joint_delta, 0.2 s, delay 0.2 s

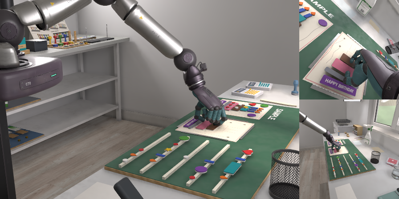R joints -57 72 -34 71 18 25 45, 588 343 766, -14 3 -99, 98 -17 -14, 18, tips 17 24 107, 17 69 107, 7 43 73, -10 41 63, -21 39 57. Torso joints 693. Camera 871 -883 1216, -36 89 -28, 93 37 -1

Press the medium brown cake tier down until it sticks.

R502512503493501500503501t500500500i499502502m500500500r500499503l500500502
